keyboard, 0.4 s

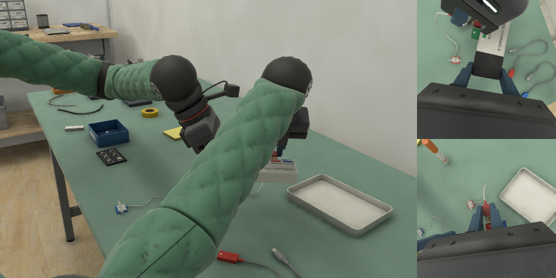R 141 356 758, 3 86 50, 100 0 -6, 17. L 39 364 693, 50 87 -3, -7 1 -100, 57. Camera 500, 0 40 92, 100 0 0

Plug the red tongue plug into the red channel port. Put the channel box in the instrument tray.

R> s5 e1 x16 L> x10
